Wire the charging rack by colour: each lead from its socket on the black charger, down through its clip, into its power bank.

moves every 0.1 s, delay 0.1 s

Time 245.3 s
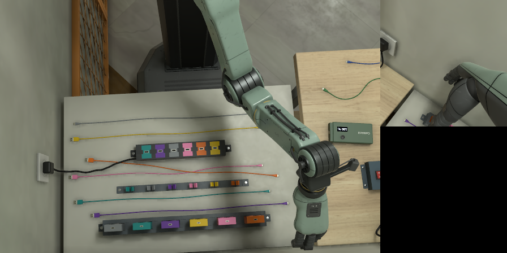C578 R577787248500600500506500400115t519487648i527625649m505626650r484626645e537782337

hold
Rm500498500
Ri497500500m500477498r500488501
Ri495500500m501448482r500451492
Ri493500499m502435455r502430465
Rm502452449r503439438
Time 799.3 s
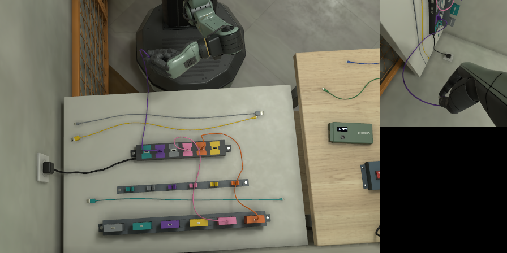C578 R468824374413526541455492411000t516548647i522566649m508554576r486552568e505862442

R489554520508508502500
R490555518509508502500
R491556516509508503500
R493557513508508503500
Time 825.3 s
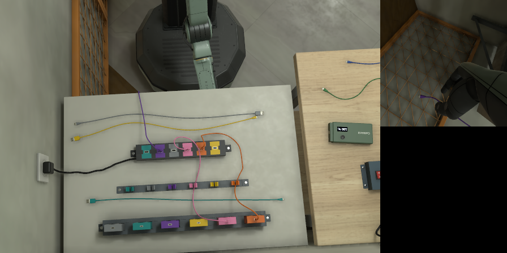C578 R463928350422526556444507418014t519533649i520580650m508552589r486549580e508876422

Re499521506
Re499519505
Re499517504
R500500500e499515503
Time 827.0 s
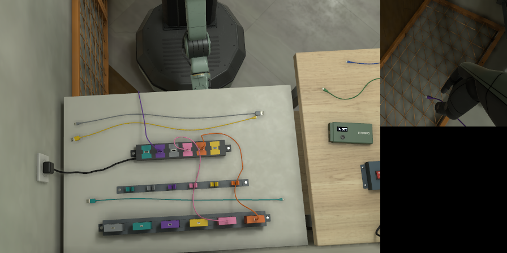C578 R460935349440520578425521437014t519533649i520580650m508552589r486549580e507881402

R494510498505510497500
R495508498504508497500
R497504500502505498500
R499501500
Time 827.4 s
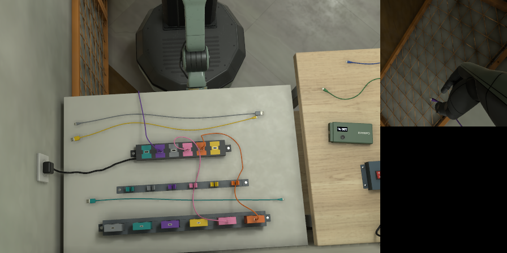C578 R458938349453516587418528450014t519533649i520580650m508552589r486549580e505872388

hold
hold
R499501504500501500500
R497501508
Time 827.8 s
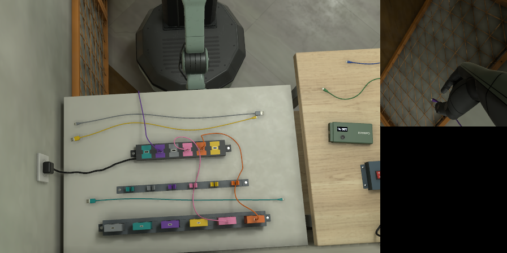C578 R458938349453516587418528451014t519533649i520580650m508552589r486549580e505873389

R495502511500502499500
R494502513
R495502510500501500500
R497501507
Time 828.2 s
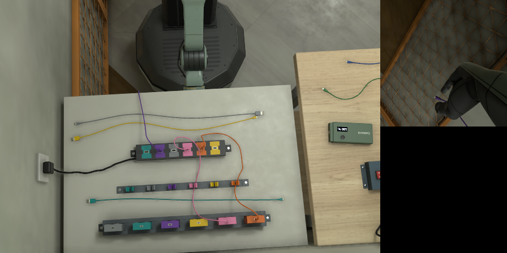C578 R456939354456517588417529453014t519533649i520580650m508552589r486549580e504877394

R498500503
hold
hold
hold
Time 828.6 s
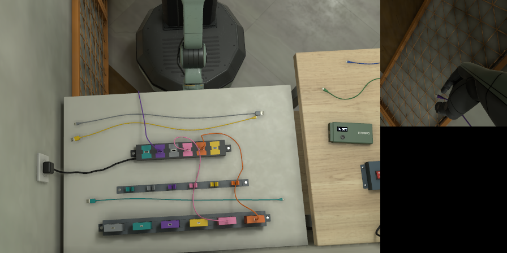C578 R455939355456517588417529453014t519533649i520579650m508552589r486549580e503877395

R501500500t500504500i500495500
Rt500505500i500494500
Rt500505500i501493500
Rt500505500i501493500
Rt500504500i501493500
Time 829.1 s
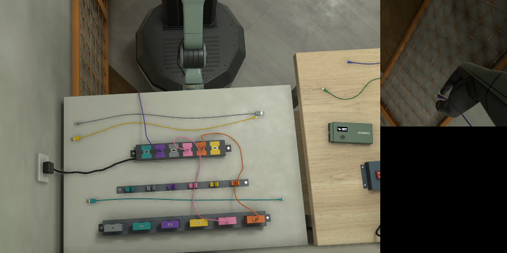C578 R455939355456517588417529453004t519539649i521571651m508552589r486549580e503877395

Rt500504500i501493500
Rt500504500i501493500
Rt500505500i501494500
Rt500505500
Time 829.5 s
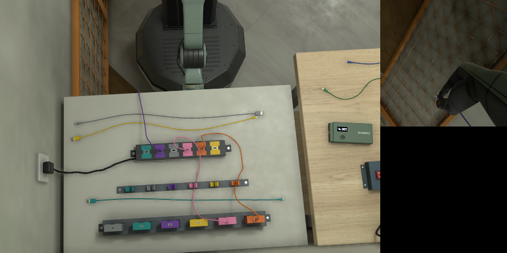C578 R455939355456517588417529453000t519543649i522565651m508552589r486549580e503877395

Rt500502499i500496499
Rt501507497i501491497m500500498r500500498
Rt501512496i502486495m500500496r500500496
Rt502515495i503485494
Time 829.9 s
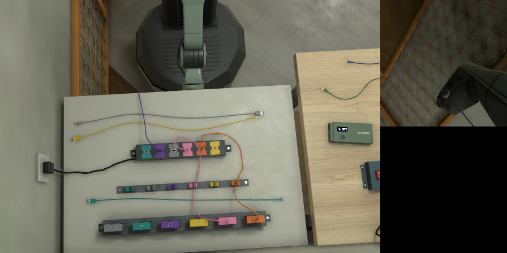C578 R455939355456517588417529453000t519543648i522562650m508552587r486549578e503877395

Ri502486495m500500496r500500496
Ri502487495m500500496r500500497
Rm500500496r500500497
Rm500500496r500501497
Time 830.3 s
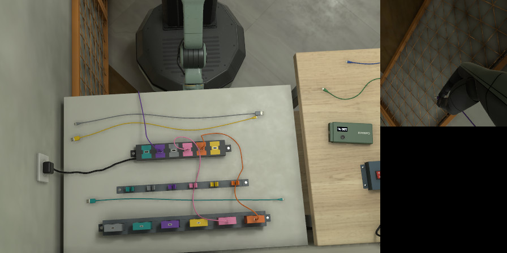C578 R455939355456517588417529453000t519544648i522562650m508552582r487549573e503877395

hold
Rm500500496r500501497
hold
Rm500501497r500501497
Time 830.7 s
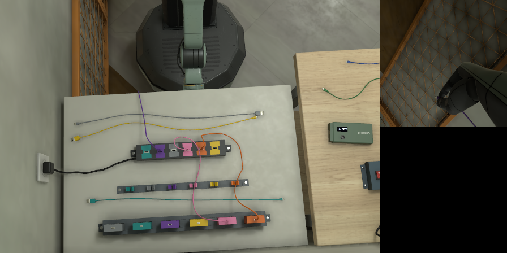C578 R455939355456517588417529453000t519544648i522562650m508553577r486550569e503877395

hold
hold
Rt503514495m500501499r500501499
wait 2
R504499502498496500500
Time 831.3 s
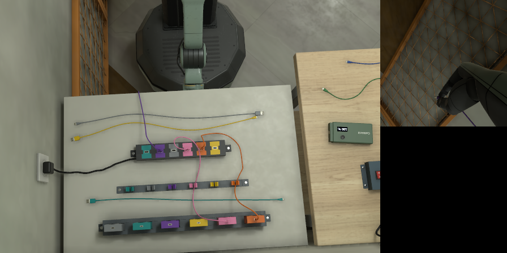C578 R455939355456517588417529453000t519544648i522562650m508554575r486552568e503877395

R507498505496491500500
R508495508495488500500
R509491509495487501500
R509490510495488501500
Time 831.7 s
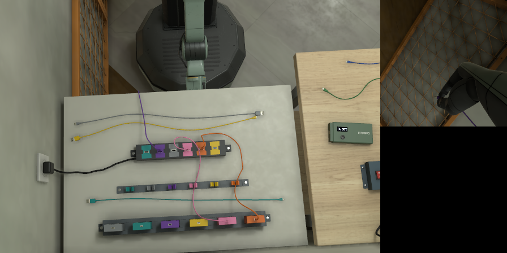C578 R458938357444522580424526440000t519544648i522562650m508554575r486552568e506886413

R509490510495487501500
R511486511495485502500
R514480512495483504500
R515477514494482504500
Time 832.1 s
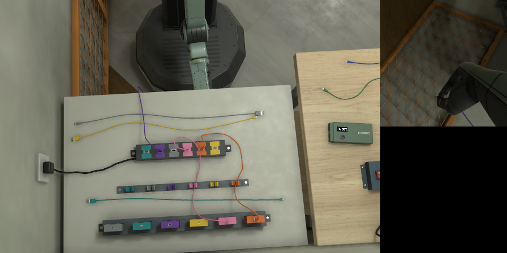C578 R463931362425527561442517421000t519544648i522562650m508554575r486552568e505891434

R519479514495481504500
R526483512496480505500t504514496
R527492509498484504500
R520503506499491502500t502513496i503486495
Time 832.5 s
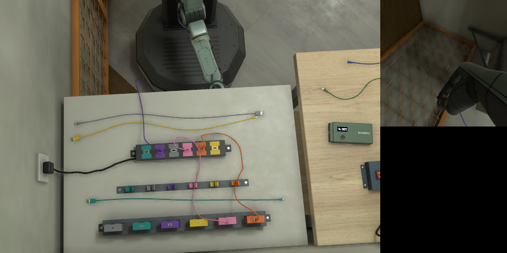C578 R472924366410526535466508406000t519544648i522562650m508554575r486552568e500891453

R511507503500496501500
hold
R501501500
hold
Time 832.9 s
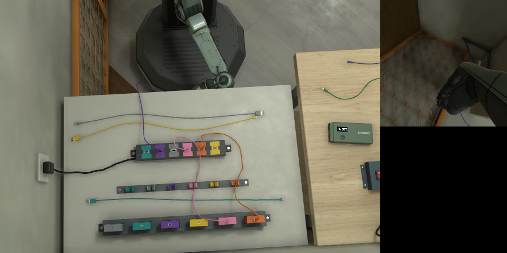C578 R475925367409525532469508405000t519544648i524562650m508554575r486552568e500891454

hold
hold
hold
R500496500
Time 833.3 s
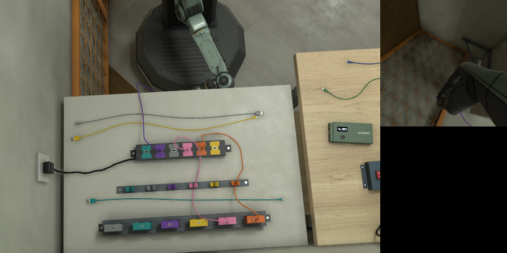C578 R475925367409525532469508405000t519544648i524562650m508554575r486552568e500891454

R500489500e500491500
R500482500e500482499
R500477500e500478500
R500475500e500479500
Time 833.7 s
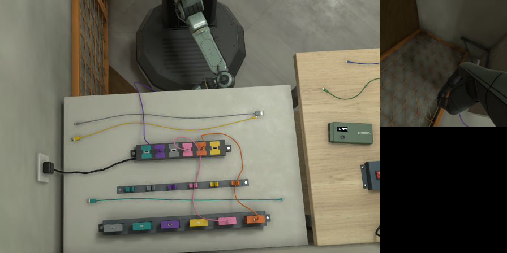C578 R475918366409525532469508405000t519544648i524562650m508554575r486552568e500885454

R500478500e500480500
R500481500e500480500
R500480500e500480500
R500480500e500480500
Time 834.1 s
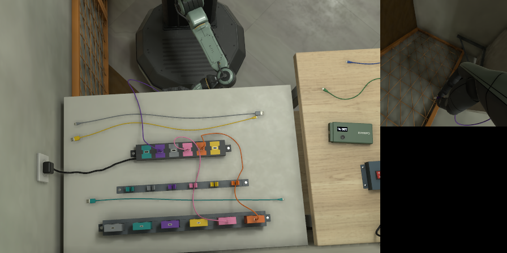C578 R475908366409525532469508405000t518544648i524562650m508554575r486552568e500876454

R500480500e500480500
R500481500e500480500
R500480500e500480500
R500481500e500480499
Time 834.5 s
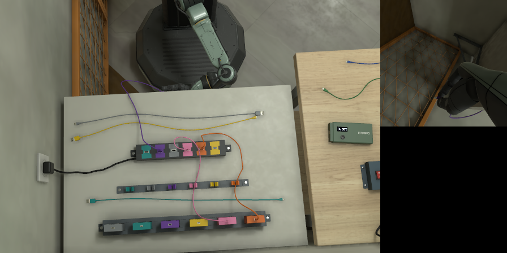C578 R475900366409525532469508405000t518544648i524562650m508554575r486552568e500867454

R500486500e501480499
R500493500e500487499
hold
R500500500
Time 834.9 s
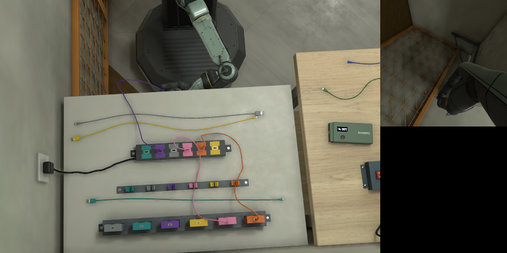C578 R475896367409525532469508405000t518544648i524562650m508554575r486552568e500861454

hold
hold
R498501508500504498500
R495501517500509495500
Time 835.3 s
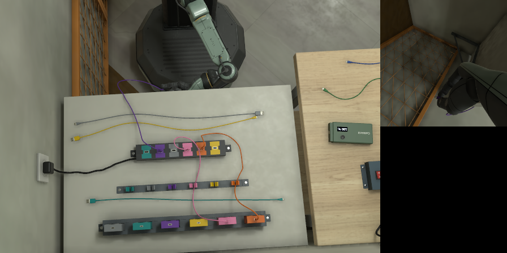C578 R475896369411527536465509407000t518544648i524562650m508554575r486552568e500862454

R490492526499514491500
R487481532497518488500
R489468528495515487500
R491457519493510488500
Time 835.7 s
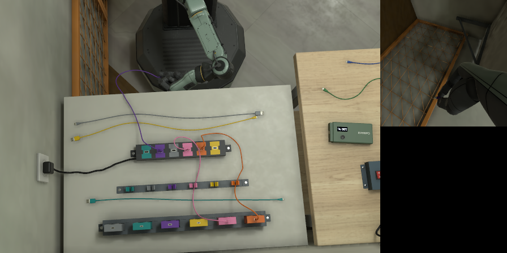C578 R471889381425543551449512415000t518544648i524562650m508554575r486552568e499861459

R494449508491505489500
R497443497490500490500
R500441485489496491500
R502445474488493492500
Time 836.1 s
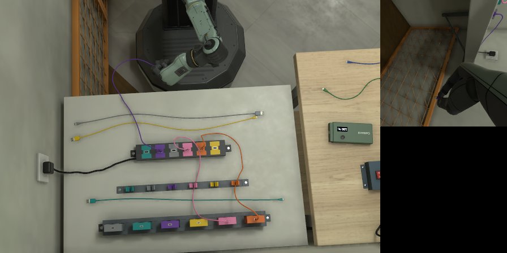C578 R470863378435564541451506413000t518544648i524562650m508554575r486552568e500861457

R504453464488491491500
R505461456489489489500
R505471452489489486500
R504481451489490482500
